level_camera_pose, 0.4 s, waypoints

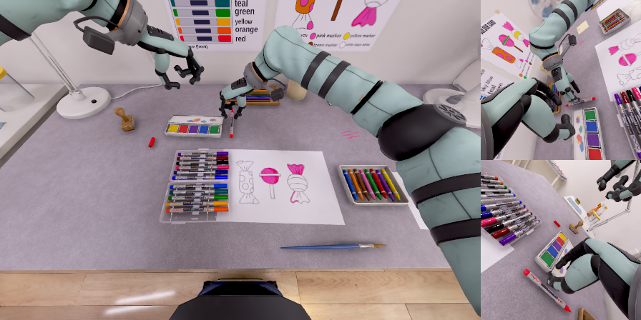R -28 326 373, -11 99 0, -99 -11 0, 9, tips 13 24 104, 13 54 105, 5 37 62. L -121 209 333, 1 100 -1, -86 0 -50, 11, tips 14 -23 90, 14 -56 92, 6 -37 62. Base. Head 0 33. Camera 389, 0 84 55, 100 0 0
R493581343489599500401489500009t500500500i500500500m500500500 L470552333501600499414500450011t500500500i500500500m500500500 B500500500 E500500

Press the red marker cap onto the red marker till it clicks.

R493588343489599500401489500010i501501500m500500501 L470552333501600500414500450011
